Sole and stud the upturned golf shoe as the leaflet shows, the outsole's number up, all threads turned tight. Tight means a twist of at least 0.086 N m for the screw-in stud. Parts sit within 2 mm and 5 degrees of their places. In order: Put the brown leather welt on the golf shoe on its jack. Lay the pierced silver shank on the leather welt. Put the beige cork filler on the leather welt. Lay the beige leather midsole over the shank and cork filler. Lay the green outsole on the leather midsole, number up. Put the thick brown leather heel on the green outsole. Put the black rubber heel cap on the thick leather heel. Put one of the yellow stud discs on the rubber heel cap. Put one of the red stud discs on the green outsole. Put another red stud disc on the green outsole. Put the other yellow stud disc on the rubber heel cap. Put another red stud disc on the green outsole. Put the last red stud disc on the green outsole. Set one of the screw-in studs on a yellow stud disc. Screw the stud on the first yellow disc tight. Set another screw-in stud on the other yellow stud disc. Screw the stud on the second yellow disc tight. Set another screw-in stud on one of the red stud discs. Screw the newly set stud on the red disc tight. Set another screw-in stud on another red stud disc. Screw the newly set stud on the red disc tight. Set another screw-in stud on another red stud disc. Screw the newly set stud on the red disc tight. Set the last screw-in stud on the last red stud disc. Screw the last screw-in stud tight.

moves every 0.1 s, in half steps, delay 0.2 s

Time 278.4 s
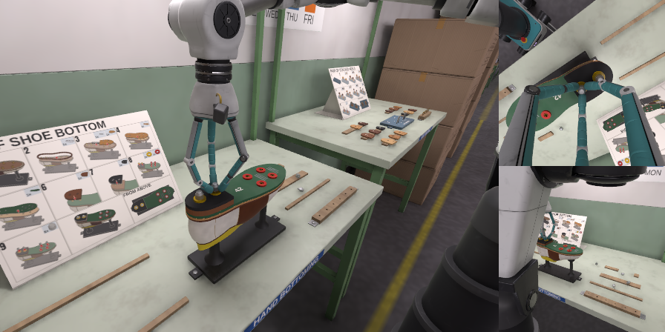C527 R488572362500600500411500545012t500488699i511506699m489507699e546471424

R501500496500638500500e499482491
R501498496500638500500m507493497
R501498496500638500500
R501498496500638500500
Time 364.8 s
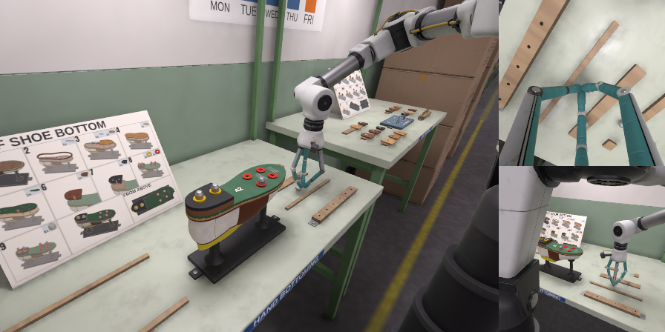C527 R553616443500600500418500557000t500493698i506502698m495502698e620494476

Rt500498501
Rm499501501
hold
Rt500499500i502500500m499501500
R501488498t500493500i506503500m494504500
R501474496t500489500i509505500m491505500
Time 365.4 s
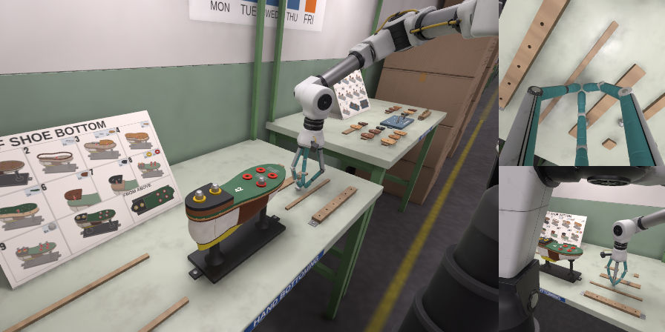C527 R553616443500600500418500557006t500491699i508505699m492504700e620494476

R501470498t500491500
hold
Rm499501500
R501496496
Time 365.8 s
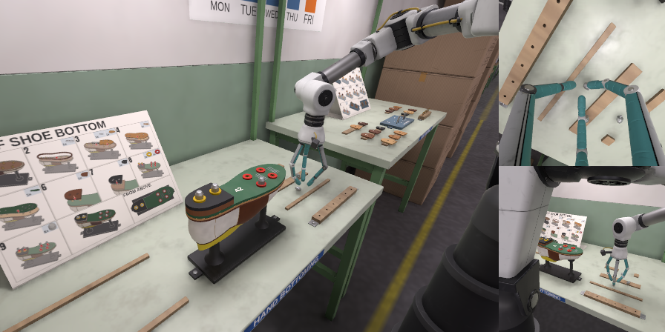C527 R553612443500600500418500557026t500480699i517510699m483509700e621493476

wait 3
R499496497t500499500i501501500m499501500
R493490496500508500500t500495500i505503500m495503500
R485486493500514500500t500495500
R483500494500518500500
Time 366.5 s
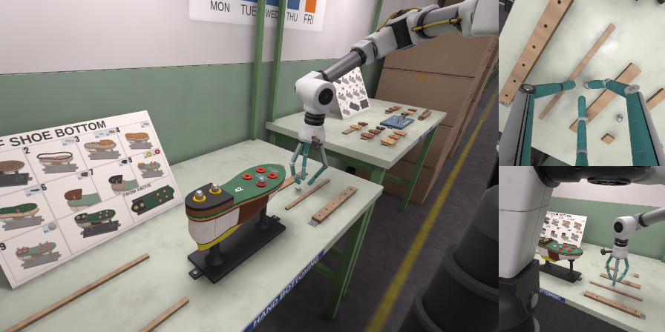C527 R553612443500600500418500557028t500479699i517510699m482510700e621493476

R487520496500518500500
R495524496
hold
hold
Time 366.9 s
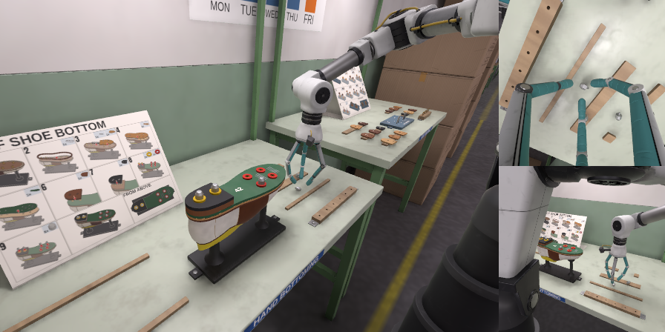C527 R551612442500600500423500564037t500475699i522513699m478513700e619493476

hold
hold
R501498498
R502502501502496501500t500505500i496498500m505497500
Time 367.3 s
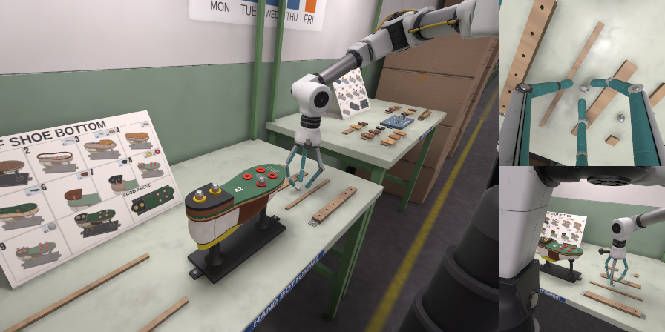C527 R551614442500600500425500566037t500475699i522513699m478513700e618494476

R506510502502486501500
R509518505500482500500
R508524502500482500500t500503499i497498499m504498498
R506526502t500506498i493496498m507496497
R503528499t500500501i500499500m499500500
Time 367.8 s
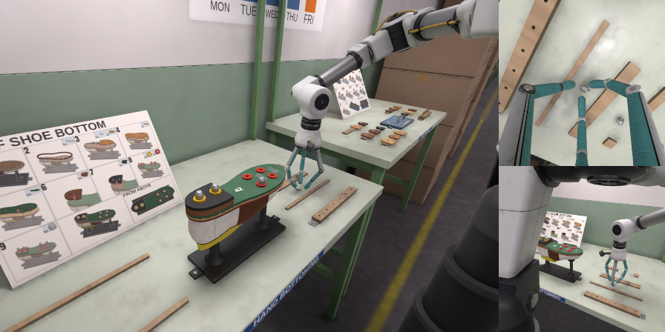C527 R552617443500600500420500560027t500480699i518511699m483510699e619495476

R501522498t500498501
Ri503502502
Ri501501501
R503500497
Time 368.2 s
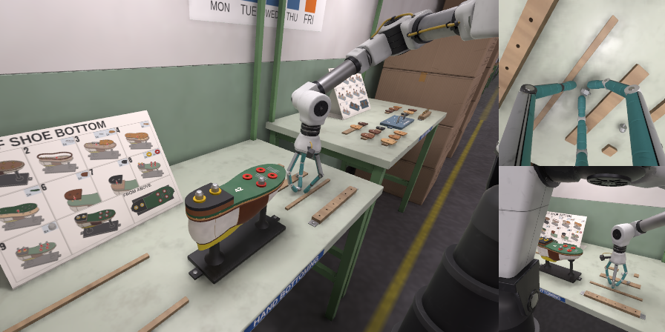C527 R552621443500600500418500558025t500482699i517509699m483509699e617497475

Rt500504501i496498500m504498500
Rt500508501i491495500m509495500
Rt500502500i495497499m505498499
Rt500505498i492495498m507496498
R501496498i493496497
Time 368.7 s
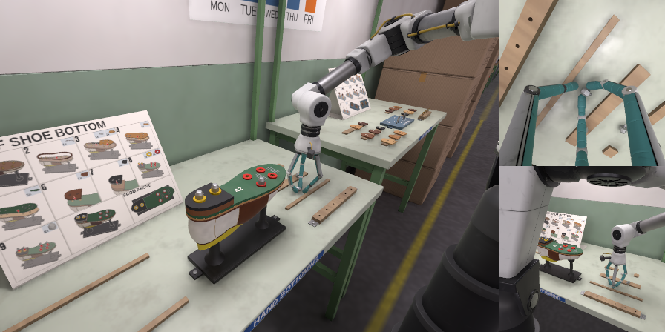C527 R552621443500600500419500558015t500488700i513507700m487507700e617497475

R499486497t500506499i491496498m508496498
R499476497i492497498
R499466497
R501468496i492497497m509497497
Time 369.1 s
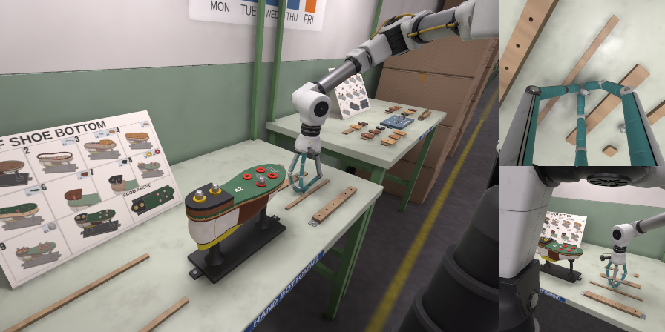C527 R552620443500600500419500558011t500491698i512505699m487505699e618497475

R501476496
hold
Rm508498498
Ri492498498
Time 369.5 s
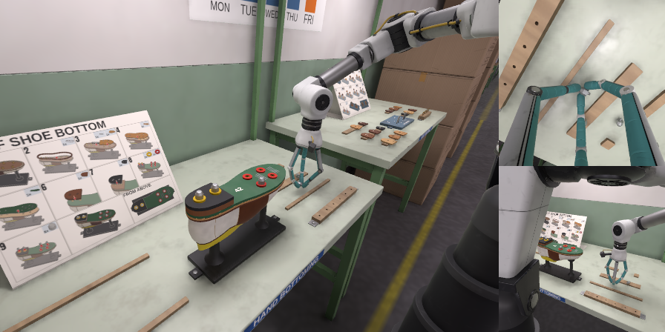C527 R552616443499600500419499558010t500491698i512505699m488505699e619495476

hold
R501486498
R499466497498502499500
R496436494492506498500i491498497e523476506
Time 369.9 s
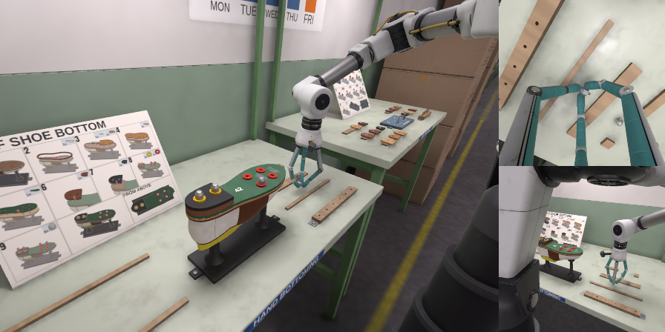C527 R552616443500600500419500558010t500491698i512505700m488505699e619495476

R493410489482512496500e532468506
R485390482472520495500m509498497e536470505
R475384475465526493500i492497497e526472504
R464386463459530489500
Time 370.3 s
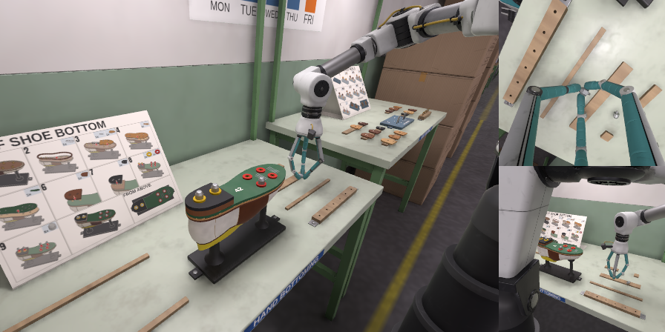C527 R551605442501600494421504561010t500491698i512505699m487505699e622492477

R452392453456532488500
R443402442453534483500i492498497
R438414433452536480500
R432428425451534478500
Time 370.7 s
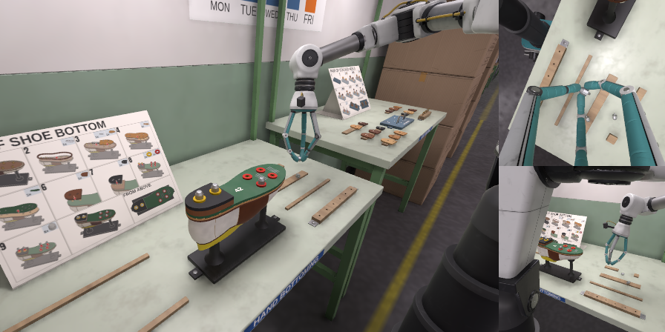C527 R544584433504594467436528572010t500491698i512505699m488505699e623488477

R427438420449534475500
R425448414450532473500e432532484
R424456412450530471500e423536479
R420464409453528470500e418540473
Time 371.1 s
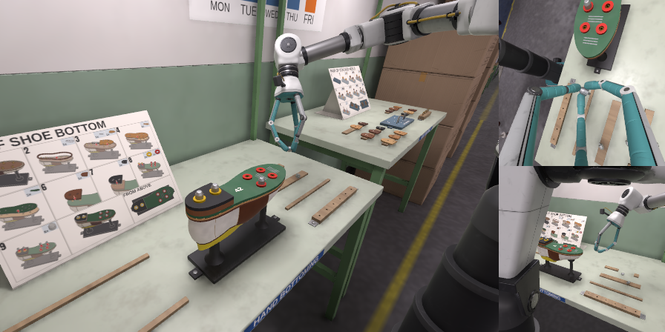C527 R533573421508582443454553571010t500491698i512505699m488505699e615490476

R419470406455524471500
R420478404459522470500
R420486403461520471500
R425504408468516475500t500502499
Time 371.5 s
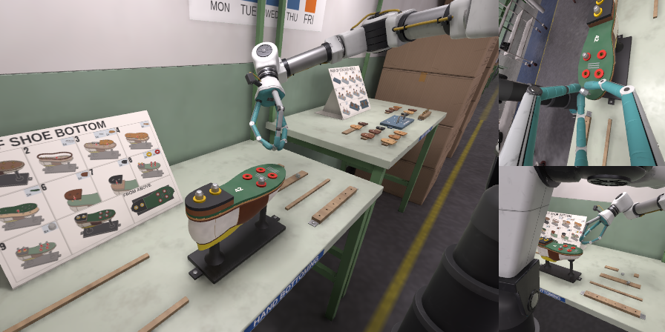C527 R520565404510562422476578558010t500491698i512505699m488505699e600496471

R434528419475512481500
R452548440485508489500e445552455
R474556464491504495500e465542465
R490546484i492499498
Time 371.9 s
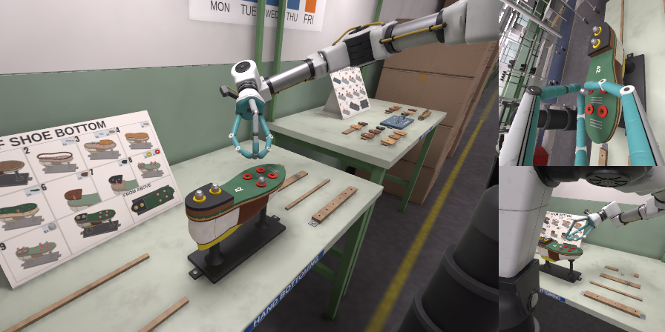C527 R507566389511545411494589544010t500491698i512505699m488505699e586507463

R500528494
hold
hold
hold
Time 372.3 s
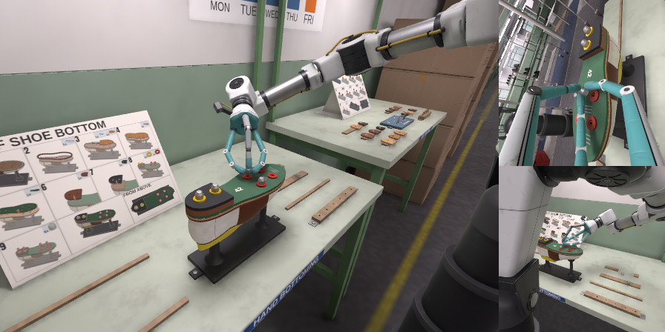C527 R505573386511542410495591542010t500492698i512505699m488505699e582512458

R501502498t500501500m508499498
R501506498i493498498
R501510498i493499498m507499498
R503510499t500500499
R503508499i494499498
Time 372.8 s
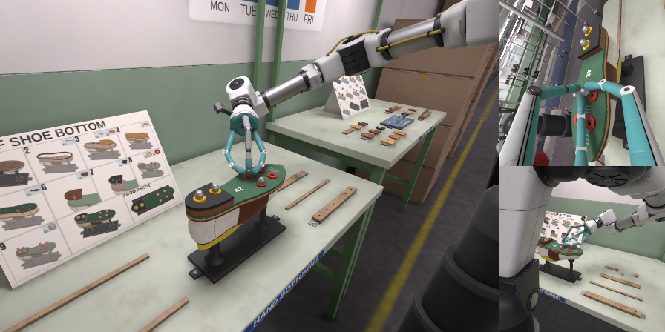C527 R505574386511542410495591542011t500491698i512505699m488506699e582513458

R503506499m506499498
Rt500500501
R500502500m505499499
R501502503t500501500
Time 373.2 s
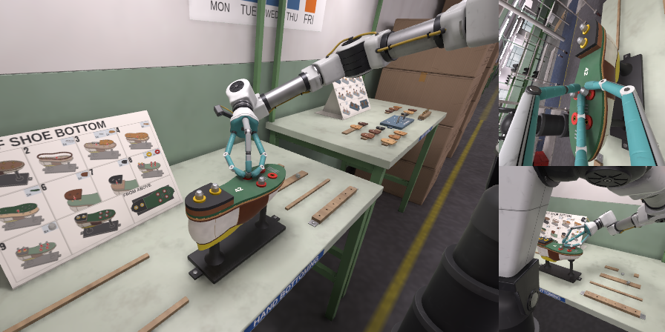C527 R505576386511542410495591542011t500491698i512505699m488505699e582514458

R500500506i495499499
R500500506i495500499
R499500508
R499500508m505501499
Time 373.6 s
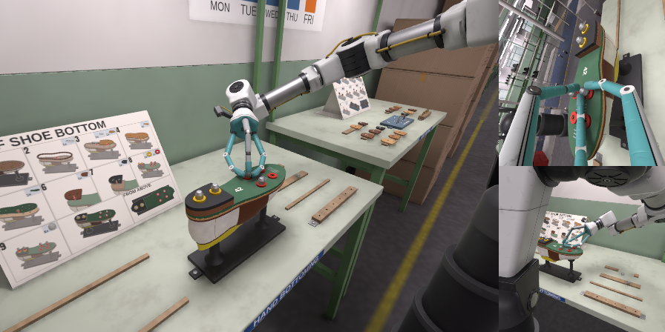C527 R505576387511542410495591542011t500490698i512504699m487504699e582514458

R499500508i496500499m504501499
R500500506t500501500i499500500m501500500
Rt500499500i501500500m499500500
Ri501501500
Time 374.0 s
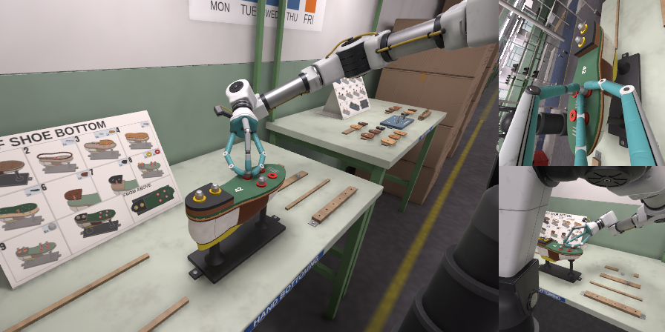C527 R504576388511542410495591542012t500489699i512505699m487505700e581514457

Rt500499500i502501500m498501500
Rt500499500i503502500m497502500
Ri502501500
Rt500499499m497503500
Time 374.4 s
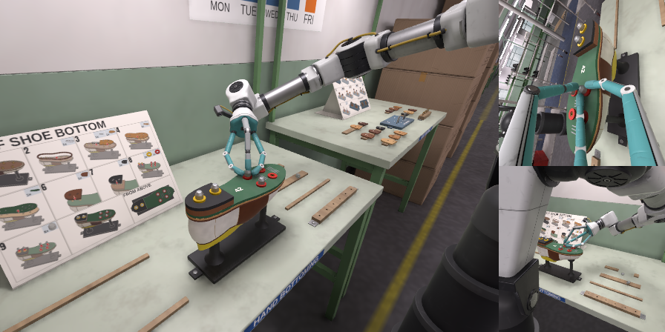C527 R504576389511542410495591542015t500487699i514505700m486504700e581514457

R501496496504500501500t500499499i501501500m497504500
R502490494516498503500t500496500i502503500m495507500
R502484492532496504500t500495501m496508501
R502480488550490508500m497508501
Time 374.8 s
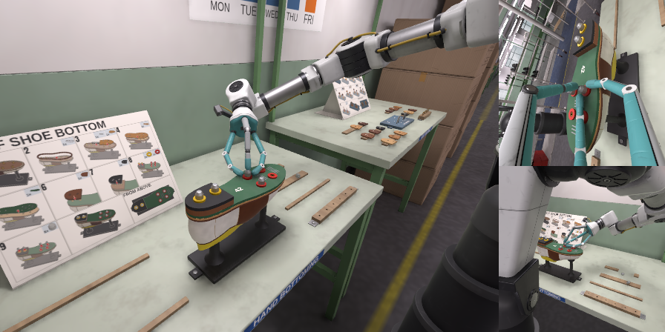C527 R504576389511545411495589544021t500485698i516507700m483506699e582513458

R501478484562484510500i500501500
R498480480567474513500i500501500m501500500
R499482479568466516500t500501501i498500500m502497500e442390477
R498486480565460519500t500502500i496498499m504496499e438394465
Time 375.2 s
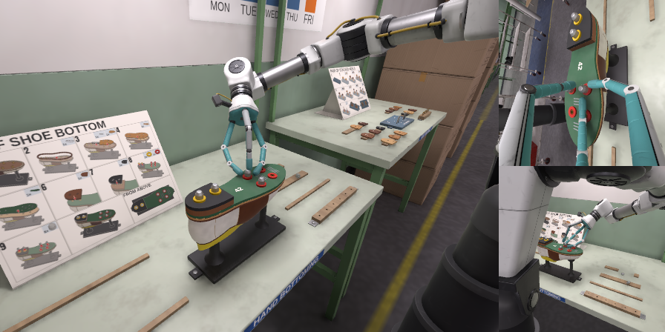C527 R505575388513567427488574566028t500481699i517509700m481513700e580502460

R500488481560454522500t500504499i494497498m504496498e440400457
R502492482555450524500t500502499i499499499m502499499
R504496482550446527500t500499501i502501501m500500501
R506500483545444529500t500498501
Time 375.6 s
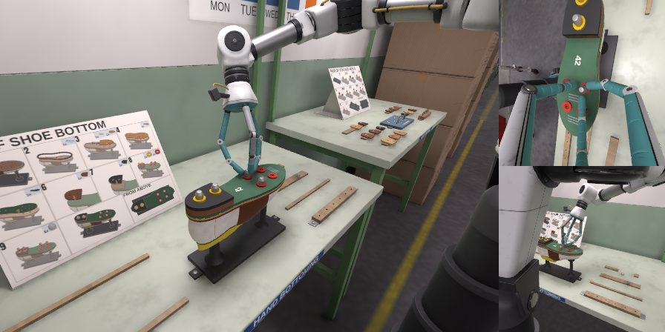C527 R505575388517590461463543582019t500484699i513507698m485509698e570484455

R505500485541444530500
R506502487533448528500
R506502489526456523500
R504502493516472516500
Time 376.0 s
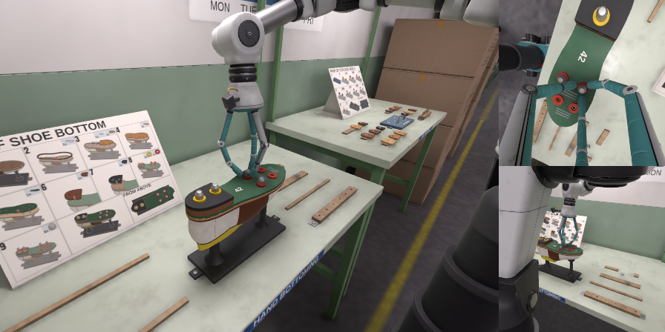C527 R505576387506600493429510570023t500482700i515509700m484509700e562470447

R504500495
hold
hold
R501498496500460500500e501502503
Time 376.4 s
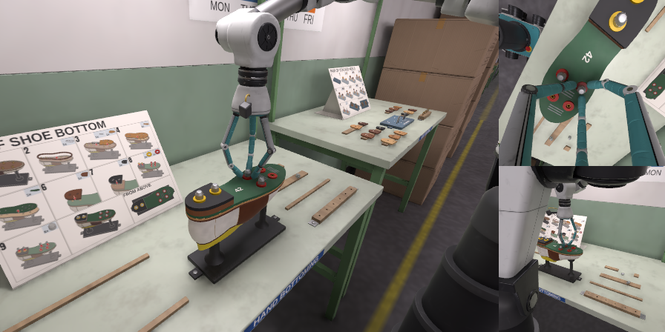C527 R505576387500600500421500561023t500482700i515509700m484509700e561467445

R501498496500420500500
R501498498500390500500
R501500498500382500500
R501498498500380500500e503512505
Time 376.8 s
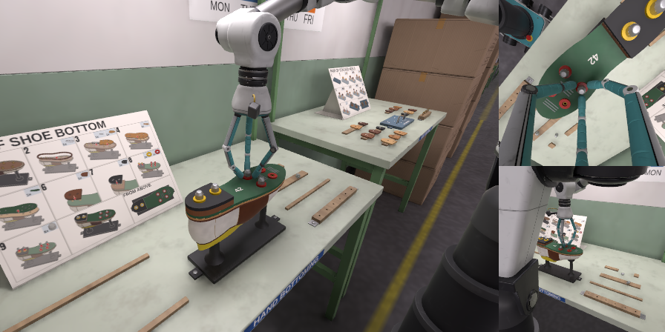C527 R505576387500600500407500538023t500482700i515509700m484509700e561467445

R501498496502386501500t500504500i497499500m503498500
R501498496502420501500t500506500i495497500m505497500
R501498496m505497500
R501498498501486498500t500506500i495497500m505497500
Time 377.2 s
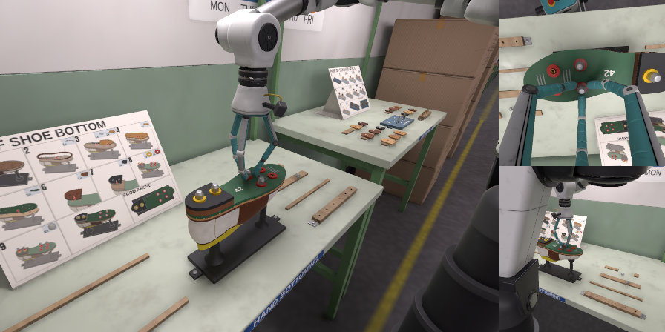C527 R505576387499600500404500471020t500484700i514508700m486508700e562469446

Rt500501500i499499500m505497500
Rt500505498i494497498m506497498
Rt500508496i489494495m509494495
Rt500508497i491495496m507496496
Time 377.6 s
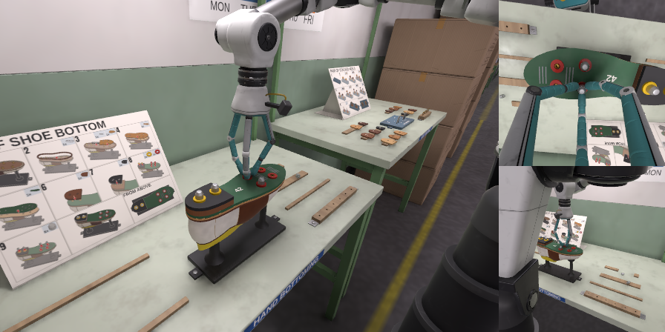C527 R505576387500600500408500460013t500487700i512507700m490506701e561470446

Rt500505498i493496497m506497497
hold
Ri493495497
R501498496500508500500t500506498m506496497
R501498496499546502500
R501498496499590502500
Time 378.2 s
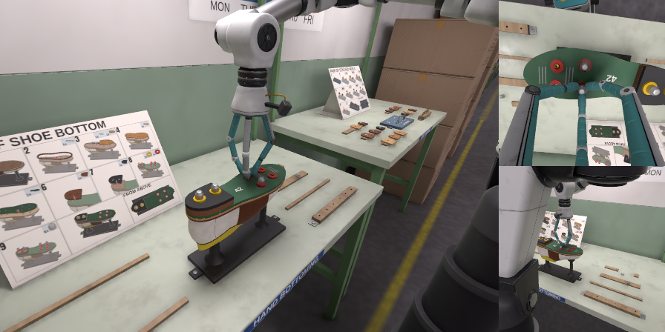C527 R505577387500600500408500460012t500487699i511506699m490506699e561470446

R501498498500622500500e501488498
R501498498500634500500i492496497
R501498498500636500500t500507498i491496497m508494497
R501498496502638501500i490496497
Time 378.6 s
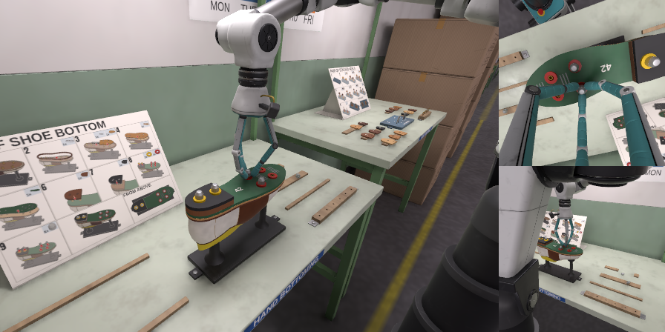C527 R505577387500600500400500510012t500488699i511505699m490507699e561469446

R501498496500638500500e499484496
R501498496500638500500m507493497
R501498498500638500500
R501498498500638500500
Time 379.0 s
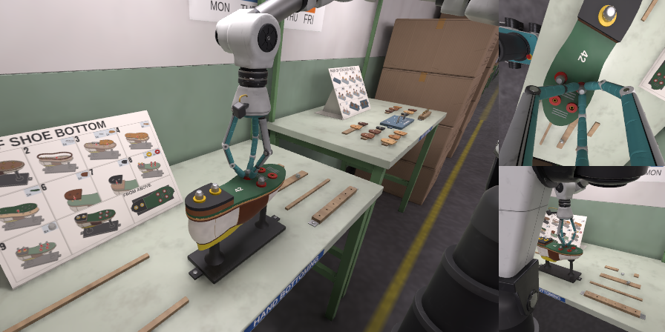C527 R505577387500600500438500579011t500488699i511506699m490507699e561466445

R501498498502638501500e497480491
R501498498502638501500
R501498496502636501500
R501498498499638502500e497478489
